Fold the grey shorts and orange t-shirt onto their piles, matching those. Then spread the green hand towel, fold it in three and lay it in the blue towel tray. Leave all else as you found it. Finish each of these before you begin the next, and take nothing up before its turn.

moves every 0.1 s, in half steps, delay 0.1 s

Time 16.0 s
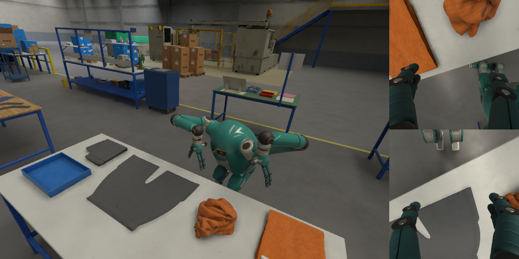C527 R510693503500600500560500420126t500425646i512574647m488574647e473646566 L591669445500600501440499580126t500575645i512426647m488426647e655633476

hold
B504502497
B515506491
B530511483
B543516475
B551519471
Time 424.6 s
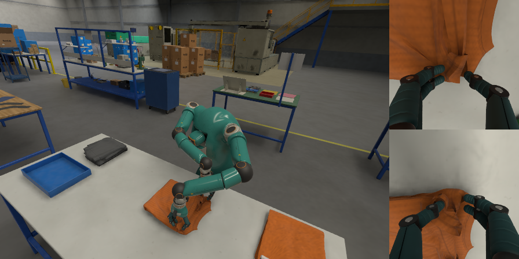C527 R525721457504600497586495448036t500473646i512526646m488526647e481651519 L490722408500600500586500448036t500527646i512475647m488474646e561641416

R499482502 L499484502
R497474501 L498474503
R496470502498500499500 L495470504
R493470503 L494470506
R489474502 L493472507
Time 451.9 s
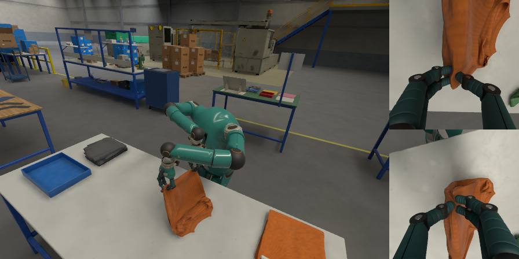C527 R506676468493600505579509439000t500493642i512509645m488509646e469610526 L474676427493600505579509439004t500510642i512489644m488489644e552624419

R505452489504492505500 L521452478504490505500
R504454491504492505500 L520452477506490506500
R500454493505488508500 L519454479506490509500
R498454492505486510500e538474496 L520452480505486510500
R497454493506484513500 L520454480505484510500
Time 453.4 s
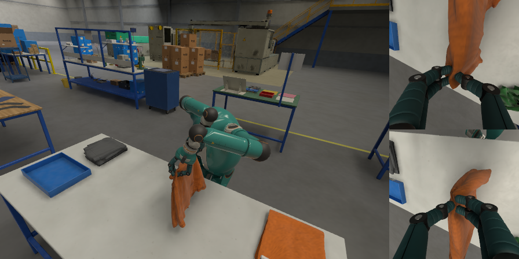C527 R502642463465593511589537474000t500493642i512509645m488509645e492598524 L487642413465593510589536473002t500508642i512489645m488489644e576614420

L501498498502498501500
R500500500500498500500 L500500500
R500500500
hold
hold
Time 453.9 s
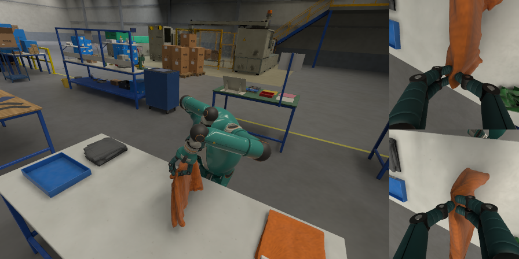C527 R502642463464593510589537475000t500493642i512509645m488509645e492597524 L487642413464593511589537474002t500509642i512489645m488489644e577614421

hold
hold
hold
hold
hold
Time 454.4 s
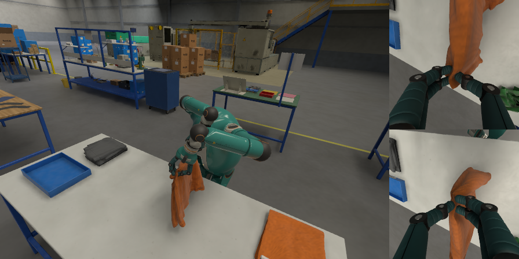C527 R502642463464593510589537474000t500493642i512509645m488509645e492597524 L487642413465593511589537474002t500509642i512489645m488489644e577614421

hold
hold
hold
hold
hold
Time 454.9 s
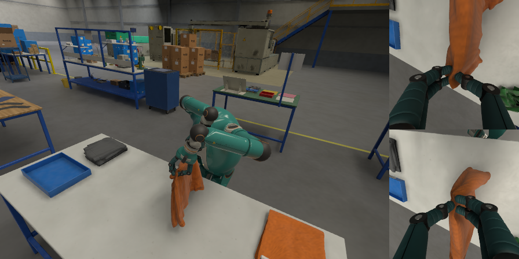C527 R502642463464593510589537474000t500493642i512509645m488509645e492597524 L487642413465593511589537474002t500509642i512489645m488489644e577614421

hold
hold
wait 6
R497494501501498503500 L500494500499498502500
R493488500501494503500 L501488498499494504500
R488482500501492506500 L502480497500490507500
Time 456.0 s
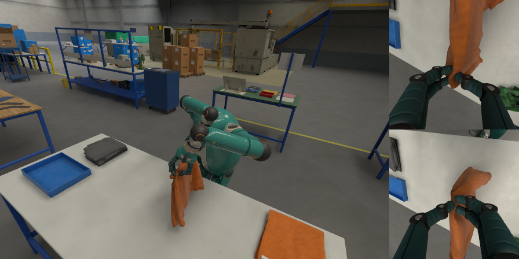C527 R501641463463592510589539476000t500493642i512509645m488509645e492597524 L487641413463592510589538476002t500509642i512489645m488489644e578613421

R483478501500488507500 L502476497502488508500
R478474500501486510500 L502474497502486508500
R477472499501484510500e501478510 L502472497501484510500
R477472499501484510500 L502472497500484512500
R476472501501484510500 L502472497500484512500
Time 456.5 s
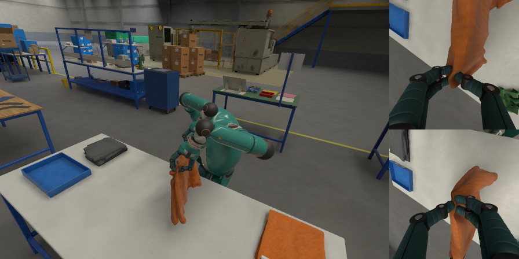C527 R495634462454589505588546488000t500493642i512509645m488509645e492592527 L488634412454589505588546488002t500508642i512489645m488490644e582612422

R471474500500484512500 L499474497501484510500t500479488m500519491
R469476499500484512500 L499474497501484510500
R471478500501484510500 L501476498501484510500
R471478500501484510500 L503478499501484510500
R469478499502484511500 L500480500501484513500t500479488
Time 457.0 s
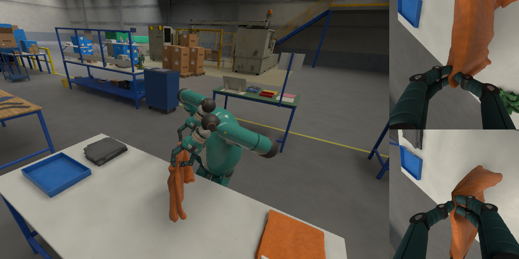C527 R487628462446584497584555501000t500493642i512509645m488508645e487588531 L488627411446584497584554501002t500508642i512489645m488490644e586611423

R469480499502484511500 L500482500501484513500
R468482498500484512500 L501484498501484510500i500521490
R467484500498484511500 L500484500501484510500t500479488
R466486501499484509500 L498484503499484509500
R464488500498484506500e470484524 L498484503497482508500
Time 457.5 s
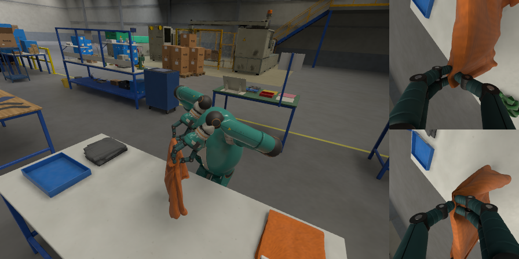C527 R478623462439578489577562514000t500493642i512509645m488508645e481584535 L487623411439578489577562514001t500508642i512489646m488490645e590610425

R464488500498484506500 L496486507497482508500
R462486499497482508500 L493486507497482508500
R460488500497482508500 L489490510498482506500
R458488502497482508500 L488490511498482506500
R458490502497482508500 L487490513497484508500t500479488
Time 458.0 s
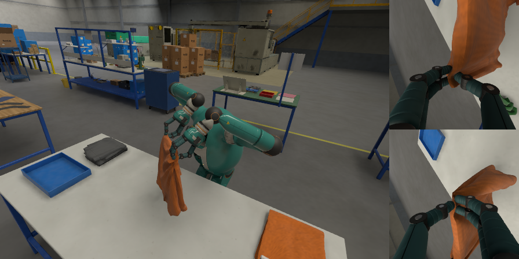C527 R467619462436574477569568525000t500493642i512509645m488508645e472581542 L485620413437574476570568524001t500508642i512489646m488490645e589609425

R457490500496482507500 L485488512497484508500
R455492499497484505500 L484490513497482508500m500520491
R455492499498484506500 L482494517498482506500
R457494500498484506500i500480490 L483496515498484506500
R462494499498484506500e473496527 L484496513498486506500t500478487
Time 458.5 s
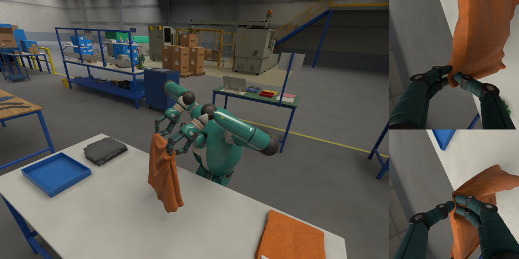C527 R455617461437569465561572533000t500493642i512509645m488508645e461582549 L481617416437569464560572533001t500508642i512489646m488490645e584608424

R471496500498488506500 L489496510498488506500e483492501
R481498500498492503500 L493498507498492503500
R491494499 L498492503
hold
hold
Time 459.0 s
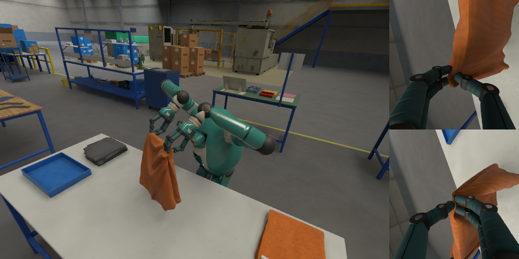C527 R450617461438567460557574536000t500493642i512509645m488508645e458581553 L479617417437567459556575535001t500507642i512489646m488490645e582608423

L500500500
hold
hold
hold
hold
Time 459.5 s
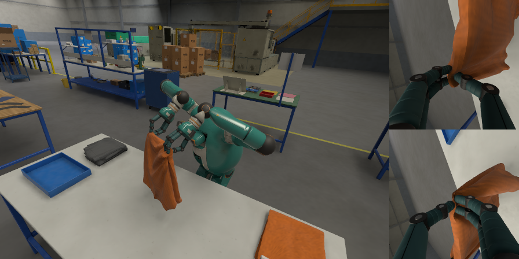C527 R451617461438567460557574536000t500493642i512509645m488508645e458581553 L479617417437567460556575535001t500507642i512489646m488490645e582608423

hold
hold
hold
hold
hold
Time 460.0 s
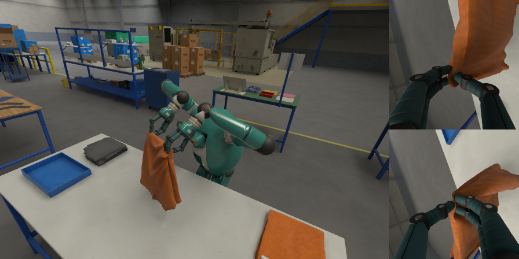C527 R451617461438567460557574536000t500493642i512509645m488508645e458581553 L479617417437567460556575535001t500507642i512489646m488490645e581608423

hold
hold
hold
hold
hold
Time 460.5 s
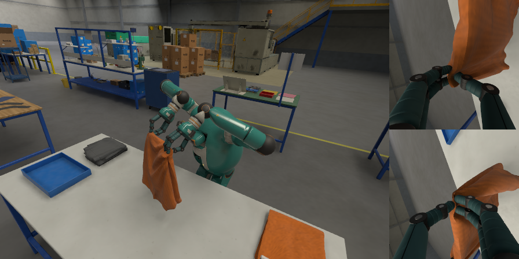C527 R451617461438567460557574536000t500493642i512509645m488508645e458581553 L479617417437567460556575535001t500507642i512489646m488490645e581608423

hold
hold
hold
hold
hold
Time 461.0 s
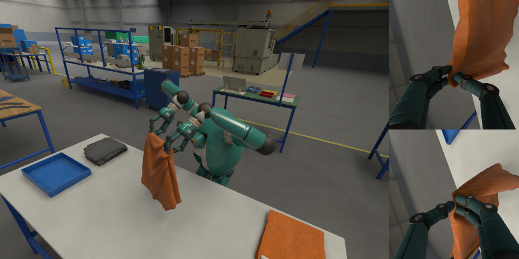C527 R451617461438567460557574536000t500493642i512509645m488508645e458581553 L479617417437567460556575535001t500507642i512489646m488490645e581608423

hold
hold
hold
hold
hold
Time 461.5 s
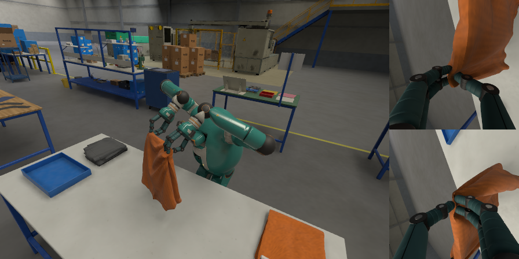C527 R451617461438567460557574536000t500493642i512509645m488508645e458581553 L479617417437567460556575535001t500507642i512489646m488490645e581608423

hold
E504497
E524483
E554460
E583439
E598428
E592432
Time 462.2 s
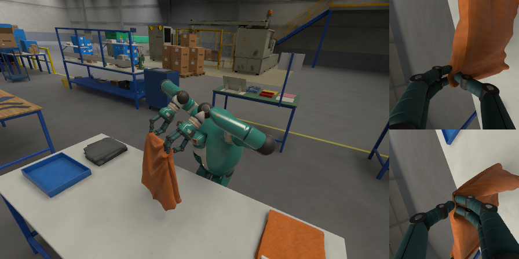C527 R451617461438567460557574536000t500493642i512509645m488508645e458581553 L479617417437567460556575535001t500507642i512489646m488490645e581608423

E566452
hold
hold
hold
hold
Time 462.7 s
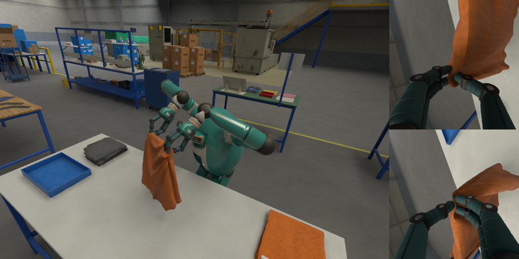C527 R451617461438567460557574536000t500493642i512509645m488508645e458581553 L479617417437567460556575535001t500507642i512489646m488490645e581608423

hold
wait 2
B496498504
B488493513
L502498504500498500500 B477487526
L506494508 B466481537
